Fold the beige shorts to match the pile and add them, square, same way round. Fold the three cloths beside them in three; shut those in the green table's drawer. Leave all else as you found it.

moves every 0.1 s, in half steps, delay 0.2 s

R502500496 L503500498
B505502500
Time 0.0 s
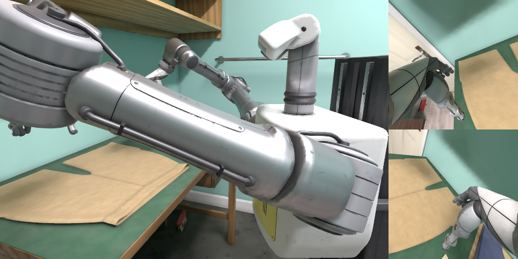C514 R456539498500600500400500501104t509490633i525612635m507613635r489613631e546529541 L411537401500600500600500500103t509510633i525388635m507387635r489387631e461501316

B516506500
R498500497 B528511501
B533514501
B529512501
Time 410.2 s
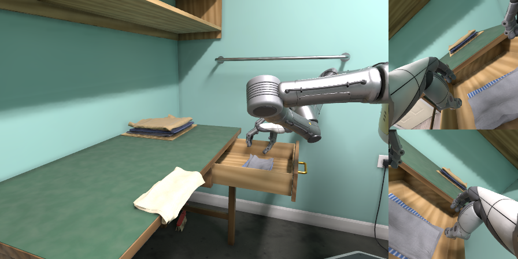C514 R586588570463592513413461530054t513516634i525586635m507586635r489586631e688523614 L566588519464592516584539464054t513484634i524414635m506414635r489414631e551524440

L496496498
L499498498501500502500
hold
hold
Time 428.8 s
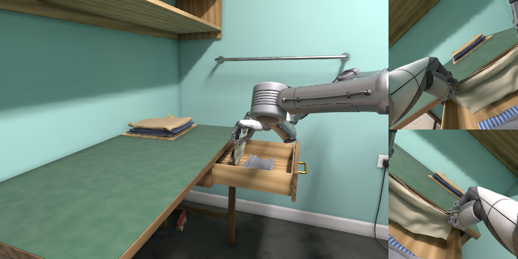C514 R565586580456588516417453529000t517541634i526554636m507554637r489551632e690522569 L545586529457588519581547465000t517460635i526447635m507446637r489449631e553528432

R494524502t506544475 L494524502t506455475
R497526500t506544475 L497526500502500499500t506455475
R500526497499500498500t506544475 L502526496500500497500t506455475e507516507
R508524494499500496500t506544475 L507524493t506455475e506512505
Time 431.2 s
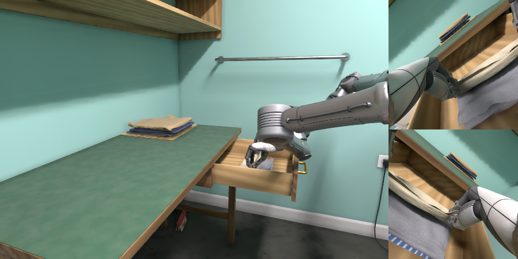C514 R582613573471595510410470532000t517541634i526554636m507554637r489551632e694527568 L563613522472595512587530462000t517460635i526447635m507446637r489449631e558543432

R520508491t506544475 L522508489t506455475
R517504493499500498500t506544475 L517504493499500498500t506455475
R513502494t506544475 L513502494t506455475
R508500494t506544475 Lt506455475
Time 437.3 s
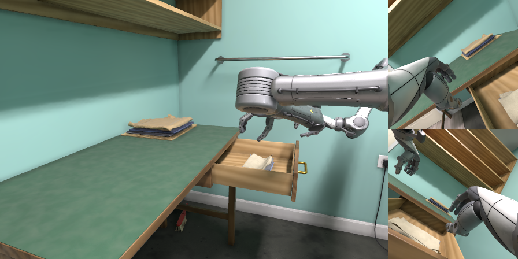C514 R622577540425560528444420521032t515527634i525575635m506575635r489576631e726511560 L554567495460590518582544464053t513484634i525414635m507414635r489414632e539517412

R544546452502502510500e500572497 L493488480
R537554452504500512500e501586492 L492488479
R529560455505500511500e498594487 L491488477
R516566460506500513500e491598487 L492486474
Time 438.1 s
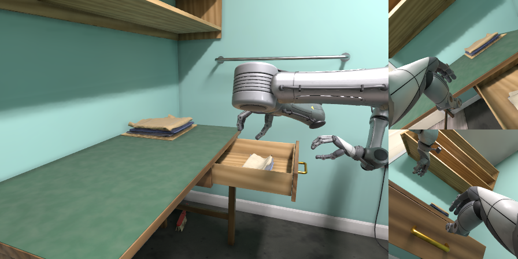C514 R634599523416543533460410515032t515527634i525575635m506575635r489576631e725543557 L551563487460590518583544464053t513484634i525414635m507414635r489414632e535514403

R495560489504500509500 L494490477
R489542498503500508500 L495492482
R483526504 L496494488e497488492
R486508505 Le498494497
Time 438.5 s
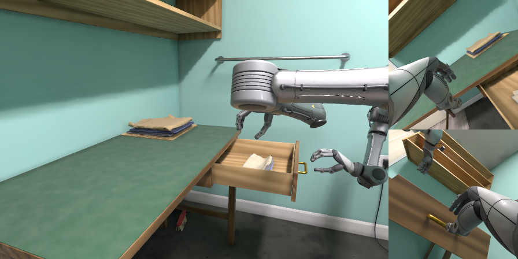C514 R632612520413535534467406512032t515527634i525575635m506575635r489576631e722559551 L549561482460590518583544464053t513484634i525414635m507414635r489414632e534513398

hold
hold
R502496499 L500496497
hold
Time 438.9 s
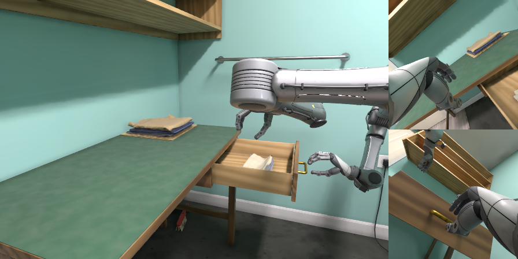C514 R630614521412534534468406512032t515527634i525575635m506575635r489576631e720563550 L549561482460590518583544464053t513484634i525414635m507414635r489414632e533512397

hold
L500498497
R502500499
hold
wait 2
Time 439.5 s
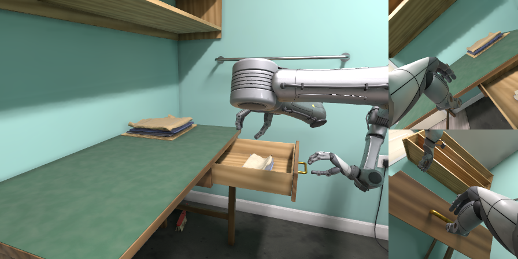C514 R630615521412535534468406512032t515527634i525575635m506575635r489576631e720563550 L549561482460590517583544464053t513484634i525414635m507414635r489414632e533512397

R494500499
R490502502
R482504505
R479506508
R477506509
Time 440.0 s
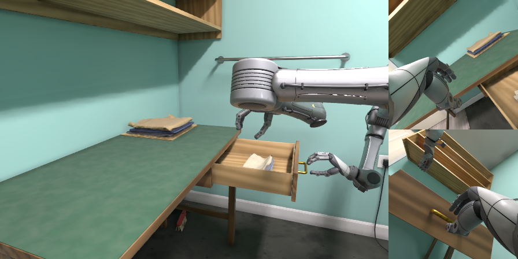C514 R629615522412535534468406513032t515527634i525575635m506575635r489576631e720563550 L549561482460590517583544464053t513484634i525414635m507414635r489414632e533512397

R480506507
R485504503
R490502502
hold
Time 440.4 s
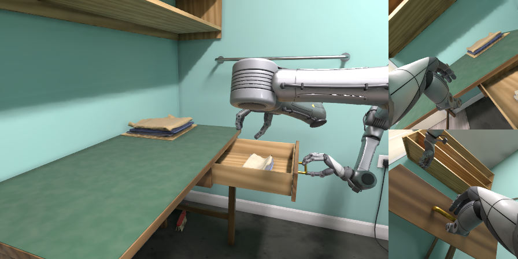C514 R624617524412534534468406513032t515527634i525575635m506575635r489576631e717565551 L549561482460590517583544464053t513484634i525414635m507414635r489414632e533512397

R499500498
hold
hold
Rt500502500m500498500r500498500
Rt501505500i500496500m500495500r500495500
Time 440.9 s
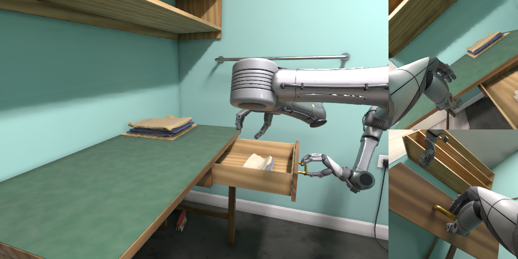C514 R623617524412535534468406513032t515527634i525575635m506575635r489576631e717565550 L549561482460590517583544464053t513484634i525414635m507414635r489414632e533512397

Rr500495500
Rt501504500m500495500r500495500
Rt501504500i500496500m500495500r500495500
Rm500495500r500495500
Rt501504500i500496500m500495500r500495500
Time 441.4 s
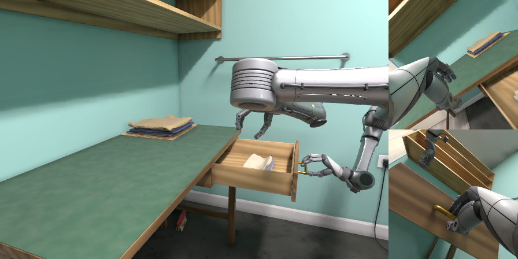C514 R623617524412535534468406513023t515532634i525572635m506570635r489570631e717565550 L549561482460590517583544464053t513484634i525414635m507414635r489414632e533512397

Rt501504500i500496500m500495500r500495500
Rt501504500i500496500m500495500r500495500
Rt501504500i500496500m500495500r500495500
Rt501504500i500496500m500495500r500494500
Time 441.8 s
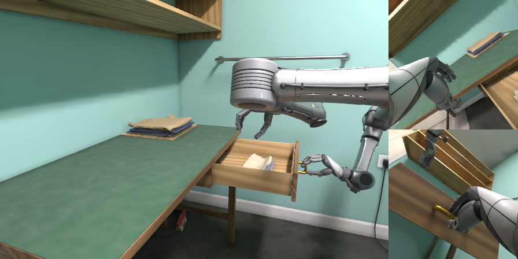C514 R623617524412535534468406513013t516536634i525567635m506563635r489564632e717565550 L549561482460590517583544464053t513484634i525414635m507414635r489414632e533512397

Rt500499500i499496500m500499500r500499499
Ri499496500r500500499
Ri500495500
Ri500495500
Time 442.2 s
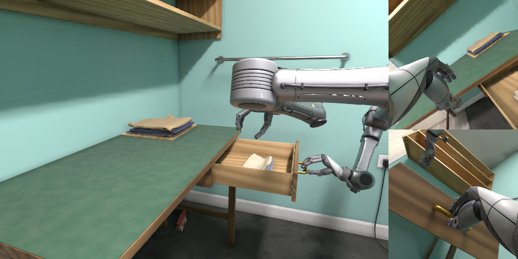C514 R623617524412535534468406512006t516538635i525562635m506559636r489561632e717565550 L549561482460590517583544464053t513484634i525414635m507414635r489414632e533512397

Rt501508498i499496499m500497499r500498499
Rt503524491i497488494m500492496r500496499
Rt505538481i496480489m499488493r500494498
Rt505540478i496477488m499487493r500493497
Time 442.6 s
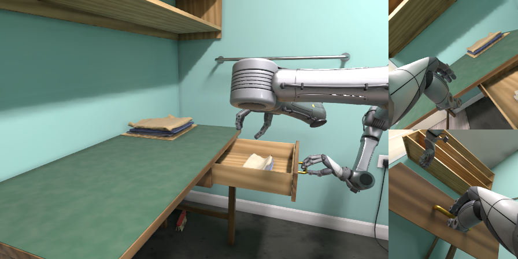C514 R623617524412535534468406512005t516538634i525559636m506560636r489561631e717565550 L549561482460590517583544464053t513484634i525414635m507414635r489414632e533512397

Rt505538479r500493497
R507492495501500502500t504535480r500493497
Rt503534481m500492496
R510490493t503534480m500493496
